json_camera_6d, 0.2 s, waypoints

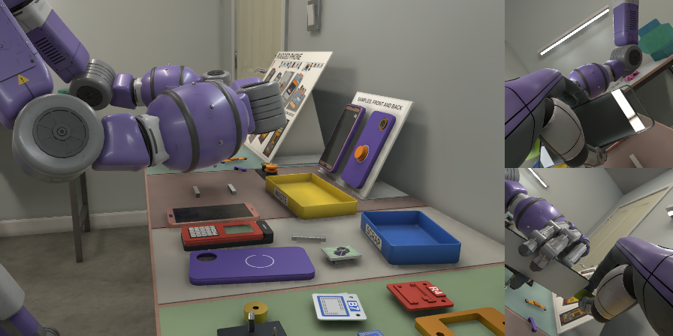R -13 -95 899, 4 44 90, -19 -88 44, 0, tips 15 39 122, 16 56 123, 6 44 73, -10 40 65. L -94 -69 900, 1 89 -46, -3 46 89, 53, tips 15 -14 124, 24 -85 125, 6 -78 124, -10 -43 56. Base. Camera 268, 1 -97 -25
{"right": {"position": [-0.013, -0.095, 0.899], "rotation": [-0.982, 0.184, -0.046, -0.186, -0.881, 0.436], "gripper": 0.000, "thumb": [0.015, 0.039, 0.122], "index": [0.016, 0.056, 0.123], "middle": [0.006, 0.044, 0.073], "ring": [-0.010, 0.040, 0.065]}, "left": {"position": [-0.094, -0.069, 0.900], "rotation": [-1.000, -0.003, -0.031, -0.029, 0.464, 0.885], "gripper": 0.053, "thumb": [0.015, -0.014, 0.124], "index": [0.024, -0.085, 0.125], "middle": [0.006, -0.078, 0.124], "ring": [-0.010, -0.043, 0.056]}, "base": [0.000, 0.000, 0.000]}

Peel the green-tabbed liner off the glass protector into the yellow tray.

{"right": {"position": [-0.013, -0.095, 0.899], "rotation": [-0.982, 0.185, -0.045, -0.186, -0.881, 0.435], "gripper": 0.000, "thumb": [0.016, 0.041, 0.122], "index": [0.017, 0.054, 0.123], "middle": [0.006, 0.044, 0.074], "ring": [-0.010, 0.041, 0.065]}, "left": {"position": [-0.094, -0.069, 0.899], "rotation": [-1.000, -0.003, -0.031, -0.029, 0.464, 0.885], "gripper": 0.038, "thumb": [0.016, -0.023, 0.123], "index": [0.024, -0.078, 0.125], "middle": [0.006, -0.077, 0.124], "ring": [-0.010, -0.043, 0.056]}, "base": [0.000, 0.000, 0.000]}
